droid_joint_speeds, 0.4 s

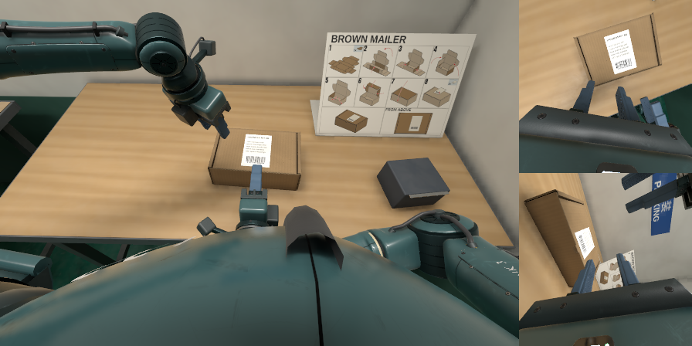R joints 47 6 -108 107 -40 -103 6, 388 64 158, 99 11 -11, 11 2 99, 40. L joints 95 51 -100 116 79 -69 42, 463 168 219, 27 -14 -95, -43 -90 1, 40. Torso joints 461. Base. Head 9 54. Camera 101 12 579, 58 9 -81, 16 -99 0

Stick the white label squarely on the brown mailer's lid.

[0.00, 0.00, 0.00, 0.00, 0.00, 0.00, 0.00, 0.63, 0.00, 0.02, 0.01, 0.01, 0.00, -0.01, -0.01, 0.64, 0.000, 0.000, 0.000, 0.000, 0.00, 0.00]
